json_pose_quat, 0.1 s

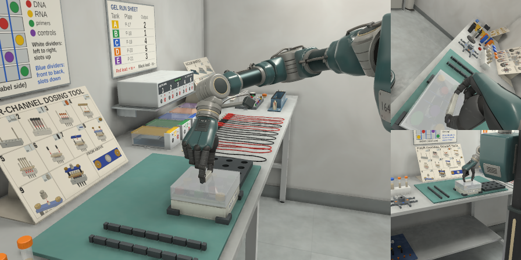R 446 -175 96, 0 1 -100, 29 96 1, 29, tips 15 16 124, 15 76 126, 6 45 63, -10 43 56, -22 42 51. Camera 420 603 439, 6 -96 -28, -100 -6 -2
{"arm": {"position": [0.446, -0.175, 0.096], "rotation": [0.002, -0.146, -0.989, -0.004], "gripper": 0.029, "thumb": [0.015, 0.016, 0.124], "index": [0.015, 0.076, 0.126], "middle": [0.006, 0.045, 0.063], "ring": [-0.010, 0.043, 0.056], "little": [-0.022, 0.042, 0.051]}}

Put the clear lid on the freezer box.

{"arm": {"position": [0.445, -0.174, 0.093], "rotation": [0.002, -0.146, -0.989, -0.002], "gripper": 0.014, "thumb": [0.016, 0.029, 0.122], "index": [0.017, 0.062, 0.123], "ring": [-0.011, 0.042, 0.056], "little": [-0.022, 0.042, 0.050]}}
